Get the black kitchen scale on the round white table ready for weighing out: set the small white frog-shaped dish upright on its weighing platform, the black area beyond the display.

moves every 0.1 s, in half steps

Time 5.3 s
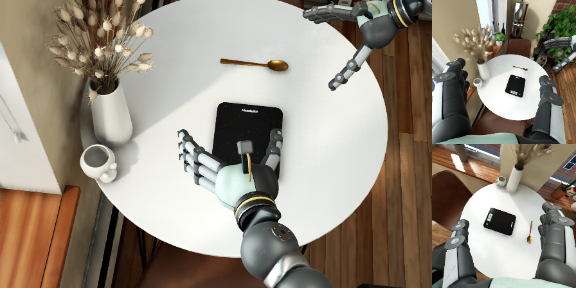C561 R561758442425566496476479595126t500425645i523574647m500574647r477574647e680739471 L512728372482538591598504518126t500576645i523426647m500426647r477426647e566707240

R503498498 L502498496
R490508497500502500500t500503500i500496500m500496500r500496500
R474522494500504503500t500507500i500493500m500493500r500493500
R453540492499506506500t500510500i500490500m500490500r500490500
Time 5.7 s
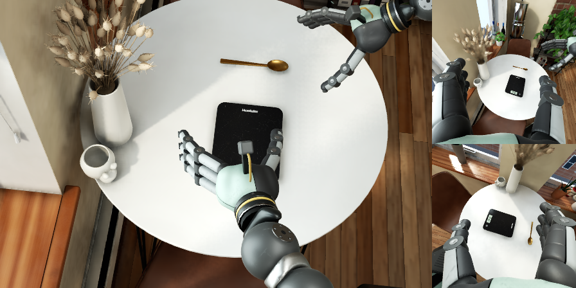C561 R557762442424565497478479595121t500429645i523568647m500568647r477568647e677739472 L512727372482538591598504518126t500576645i523426647m500426647r477426647e566707240

R437552490499510506500t500511500i500490500m500490500r500490500
R428560487497512507500t500509500i500489500m500489500r500489500
R422566486497512507500t500507500i500496500m500496500r500496500
R418568484499514508500t500506499i500496499m500496499r500496499 L503498498
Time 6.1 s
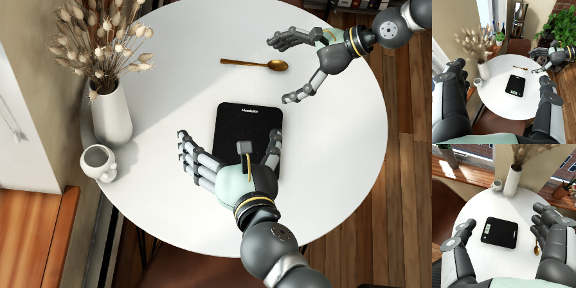C561 R541776440421561502487480597101t500439646i523558647m500558647r477558647e661742478 L512728372482538591598504518126t500576645i523426647m500426647r477426647e566707240

R419566482500516507500t500500499i500501500m500501500r500501500
R417566480499516506500t500502501i500496500m500496500r500496500
R418566477499516506500t500497500i500499500m500499500r500499500
R416566474501518504500t500502500i500497500m500497500r500497500
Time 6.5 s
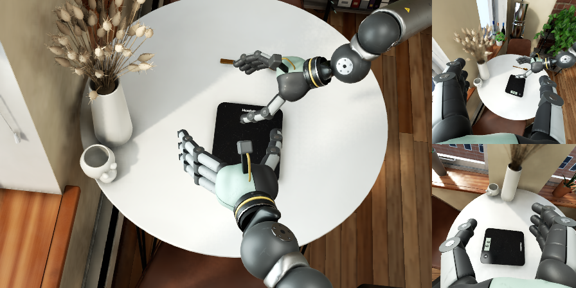C561 R525788437420559509497481598098t500440646i523556647m500556647r477556647e635757481 L512728372482538591598504518126t500576645i523426647m500426647r477426647e566707239

R416564471501518504500t500503500i500499500m500499500r500499500e378576476
R415562469501518504500t500513501i500494501m500494501r500494501
R417560468501520504500t500501500i500499500m500499500r500499500
R416558464502520503500t500501500i500499500m500499500r500499500
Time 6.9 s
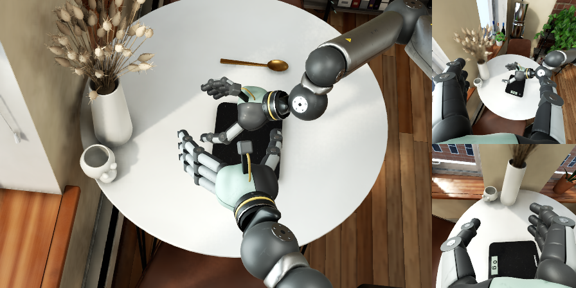C561 R506802431420557520511481598088t500446646i523553647m500553647r477553647e610772474 L512727372482538591598504518126t500576645i523426647m500426647r477426647e566707239

R415558462502520503500t500497498i500502499m500502499r500502499
R416556461501520502500t500498499
R416556461500520500500
R415554462500518500500
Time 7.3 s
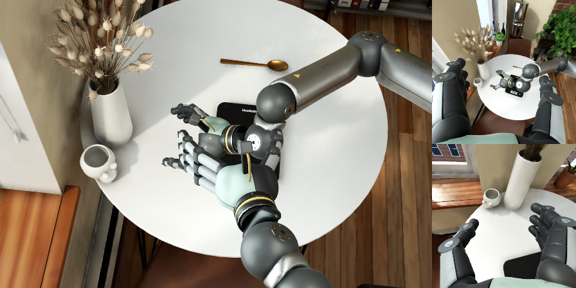C561 R485817422424556533527480594093t500444645i523555646m500555646r477555646e591783460 L512728372482538591598504518126t500576645i523426647m500426647r477426647e566707239

R415556467501516502500e433500440
R416558474500514503500e432470445
R419556486500510503500e433450450
R427550497499506506500e446456455
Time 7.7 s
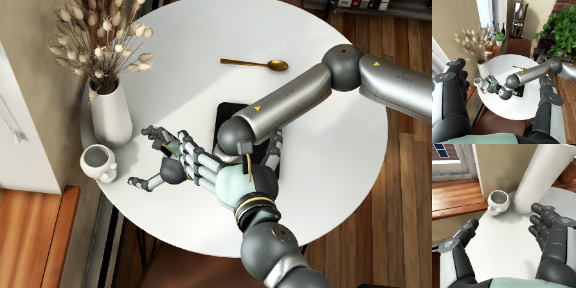C561 R467831417427556540536480591093t500443645i523555646m500555646r477555646e576779447 L512728371482538591598504518126t500576645i523426647m500426647r477426647e566707239

R440544508499502506500e461466462
R455536512499498506500e473476472
R465526513499498506500e479484478
R478516511499498506500e487490485
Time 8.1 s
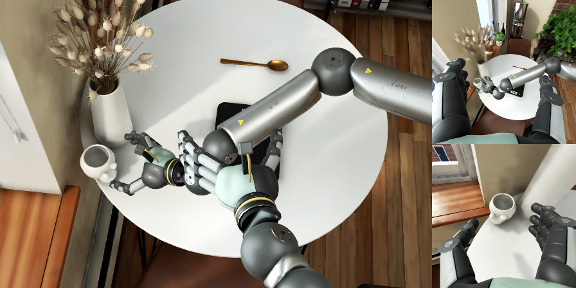C561 R458839419425553540536482591093t500443645i523555646m500555646r477555646e570774441 L512728372482538591598504518126t500576645i523426647m500426647r477426647e566707239

R491502504500498503500
hold
hold
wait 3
R504496499
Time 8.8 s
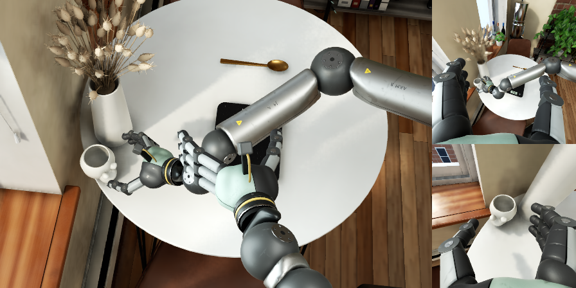C561 R457839419425553540536482592093t500443645i523555646m500555646r477555646e570773441 L512727371482538591598504518126t500576645i523426647m500426647r477426647e566707239

hold
hold
R500500500
R492512503
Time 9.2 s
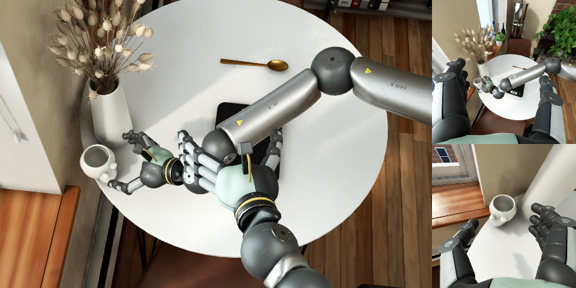C561 R457839419425553540536482592093t500443645i523555646m500555646r477555646e570773441 L512727372482538591598504518126t500576645i523426647m500426647r477426647e566707239

R483526507e484502474
R473536514e478504462
R467538516e477508457
R468540517
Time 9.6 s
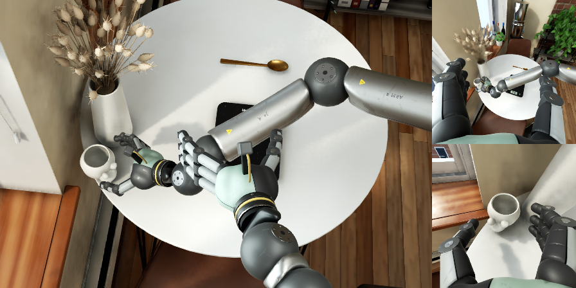C561 R451847422425553540536482592093t500443645i523555646m500555646r477555646e566774435 L512728371482538591598504518126t500576645i523426647m500426647r477426647e566707239

R473536517
R476528514e482514454
R479522512e486512456
R484514509e489514464
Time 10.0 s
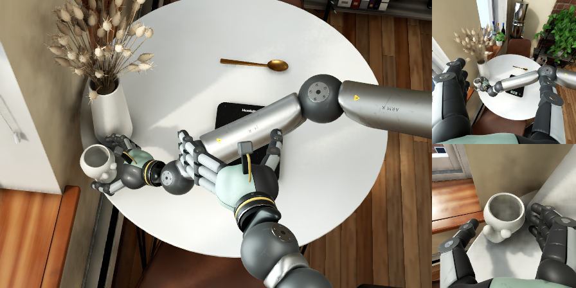C561 R445854426425553540536482592093t500443645i523555646m500555646r477555646e563777426 L512727371482538591598504518126t500576645i523426647m500426647r477426647e566706239

R492512506
hold
hold
hold
Rt500503500i500498500m500498500r500498500
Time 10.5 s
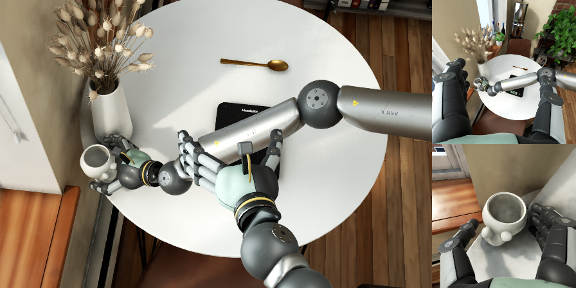C561 R444855426425553540536482592093t500444645i523555646m500555646r477555646e562778424 L512727371482538591598504518126t500576645i523426647m500426647r477426647e566707239

R503498500t500506500i500494500m500494500r500494500
Rt500510500i500491500m500491500r500491500
Rt500511500i500489500m500489500r500489500
Ri500488500m500488500r500488500
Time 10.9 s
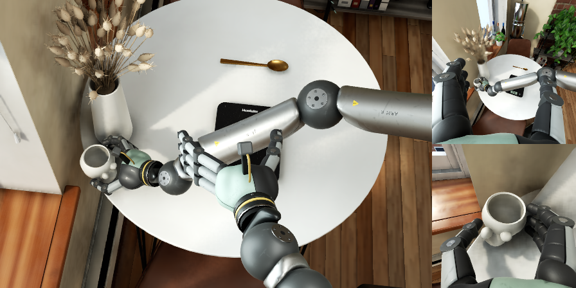C561 R444855426425553540536482592076t500453645i523545646m500546646r477545646e562778424 L512727371482538591598504518126t500576645i523426647m500426647r477426647e566707239

Rt500506500i500494500m500499500r500494500
Rt500494500i500499500m500502500r500495500
Rt500497500i500499500m500498500r500499500
Rt500504500i500495500m500494500r500496500
Rt500514499i500490500m500489500r500492500
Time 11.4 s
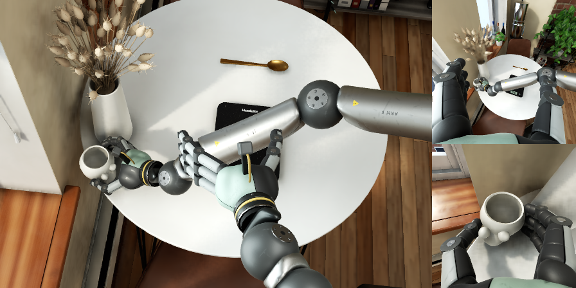C561 R444855426425553540536482592075t500451645i523542646m500544646r477540646e562778424 L512727371482538591598504518126t500576645i523426647m500426647r477426647e566707239

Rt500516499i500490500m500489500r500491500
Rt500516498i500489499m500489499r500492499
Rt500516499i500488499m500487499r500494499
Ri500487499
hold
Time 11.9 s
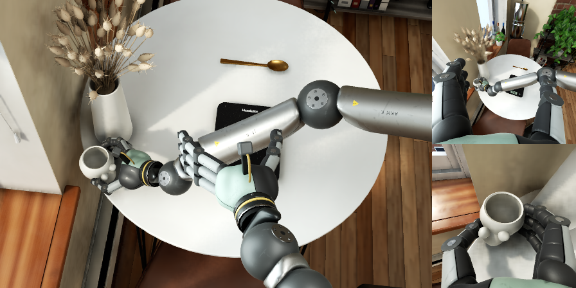C561 R444855426425553540536482592071t500454645i523541647m500542647r477532646e562778424 L512727371482538591598504518126t500576645i523426647m500426647r477426647e566707239

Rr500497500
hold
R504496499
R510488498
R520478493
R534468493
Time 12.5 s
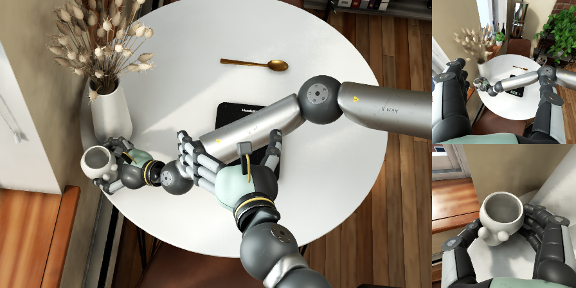C561 R446853425425553540536482592070t500454645i523540647m500542647r477531646e563776427 L511728371482538591598504518126t500576645i523426647m500426647r477426647e566707239

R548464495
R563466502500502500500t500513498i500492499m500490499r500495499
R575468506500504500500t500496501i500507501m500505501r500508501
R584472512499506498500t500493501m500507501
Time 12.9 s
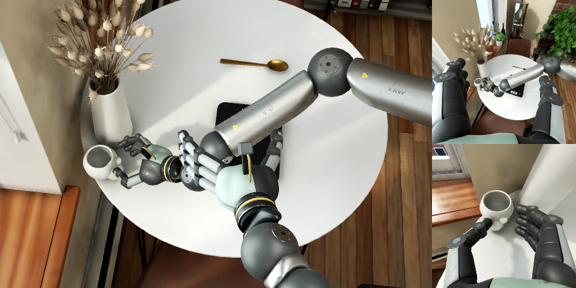C561 R456847425425553540537482591042t500469644i523528646m500529646r477528646e569770441 L512727371482538591598504518126t500576645i523426647m500426647r477426647e566707239

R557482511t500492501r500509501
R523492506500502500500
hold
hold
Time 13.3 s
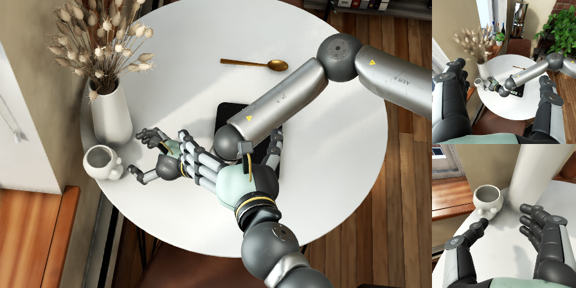C561 R466844427426553542539483591057t500462645i523536647m500536647r477537647e572769446 L512727372482538591598504518126t500576645i523426647m500426647r477426647e566707239

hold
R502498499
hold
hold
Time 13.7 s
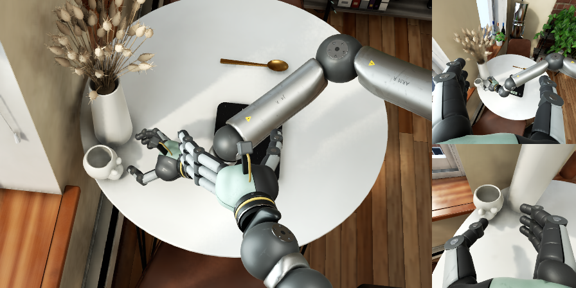C561 R466844427426553542539483591057t500462645i523536647m500537647r477537647e572769446 L512727372482538591598504518126t500576645i523426647m500426647r477426647e566707239

R497496495500502500500i500501500
R490494490t500496500i500504500m500504500r500504500
R485494486501504502500t500493500i500508500m500508500r500507500
R481496484501506502500t500489500i500511500m500511500r500510500
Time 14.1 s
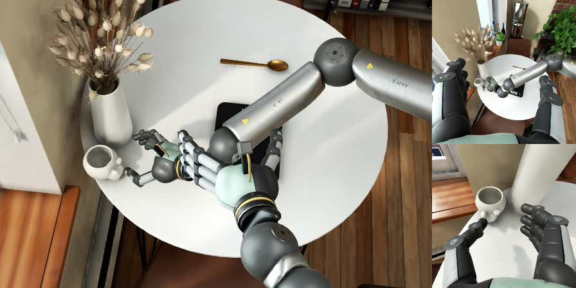C561 R464844425427553543540483590062t500459645i523539647m500539647r477540647e570770443 L512727372482538591598504518126t500576645i523426647m500426647r477426647e566707239

R478498483500506500500t500488500i500512500m500512500r500512500
R474500484500506500500t500487500i500512500m500512500r500512500
R472504488501508502500r500509500
R470508492501508502500
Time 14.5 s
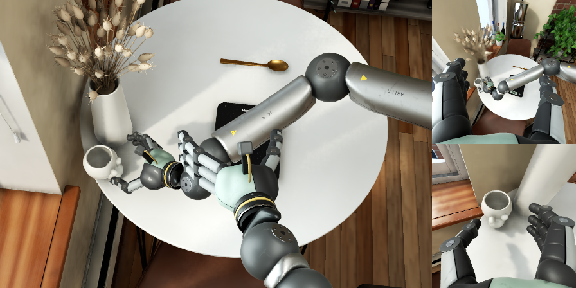C561 R458845422429552547545482588089t500446645i523553647m500553647r477553647e566772435 L512727372482538591598504518126t500576645i523426647m500426647r477426647e566707239

R469512497501508502500
R470516502501508502500
R472520505
R472520510501504502500
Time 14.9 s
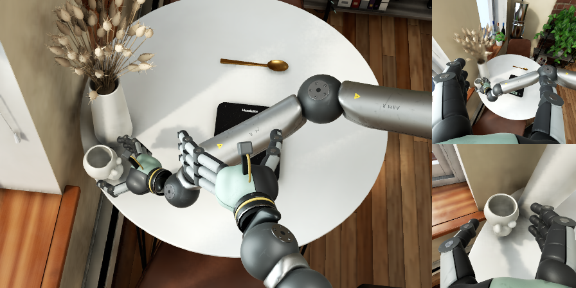C561 R451848423431552551550482585092t500444645i523554647m500554647r477554647e562776425 L512727371482538591598504518126t500576645i523426647m500426647r477426647e566707239

R476520512
R481520511500500500500
R482518513
R485514510
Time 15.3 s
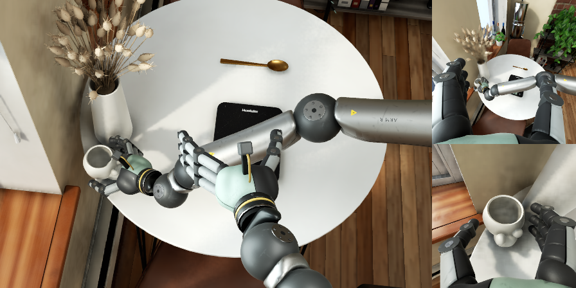C561 R445853425432551552551482584093t500444645i523554647m500554647r477554647e560780416 L512727371482538591598504518126t500576645i523426647m500426647r477426647e566707239

R493510507
R497506507
R501502504
hold
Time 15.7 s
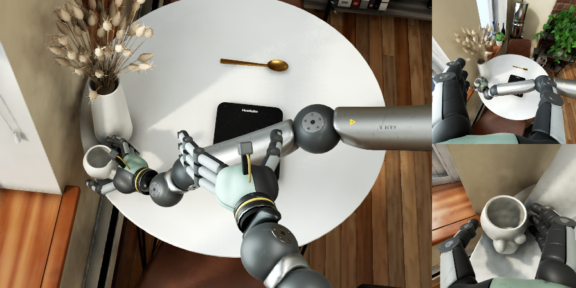C561 R443855427432551552550482584093t500444645i523554647m500554647r477554647e560782412 L512727371482538591598504518126t500576645i523426647m500426647r477426647e566707239

hold
Rt500503500i500500499m500499500r500499500
R503496500t500507500i500496500m500495500r500496500
Rt500510500i500493500m500492500r500492500
Rt500511500i500490500m500489500r500490500
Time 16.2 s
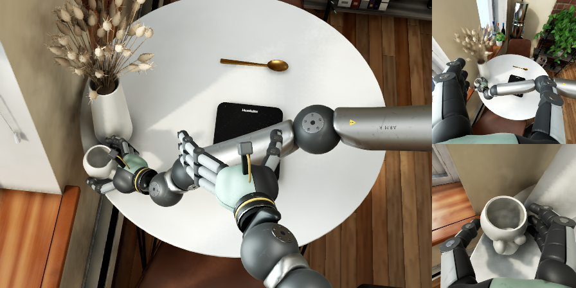C561 R443855427432551552550482584081t500450645i523550647m500549647r477550647e560782412 L512727371482538591598504518126t500576645i523426647m500426647r477426647e566707239

Ri500489500m500489500r500489500
Rt500494500i500489500m500501500r500489500
Rt500499500i500501500m500497500r500501500
Rt500507500i500501500m500495500r500501500
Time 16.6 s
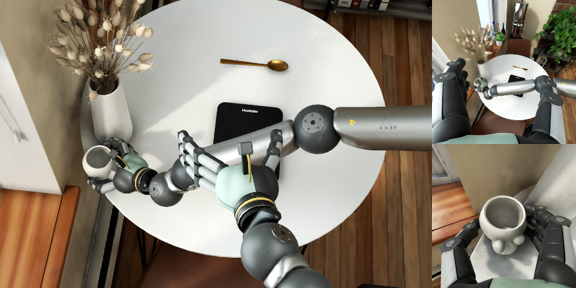C561 R443855427432551552550482584081t500449645i523543647m500548647r477542647e560782412 L512727371482538591598504518126t500576645i523426647m500426647r477426647e566707239

Rt500515500i500497500m500492500r500499500
Rm500492500
Rt500516498i500490499m500486499r500492499
Rm500484499r500493499
Ri500489499
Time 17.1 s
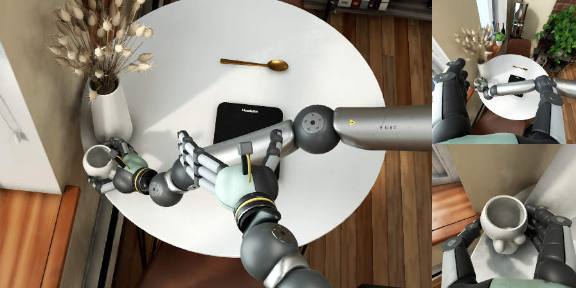C561 R443855427432551552550482584076t500453645i523543647m500547647r477539647e560782412 L512727371482538591598504518126t500576645i523426647m500426647r477426647e566707239

Ri500490499
Rt500516499i500491500r500496500
hold
R506496498
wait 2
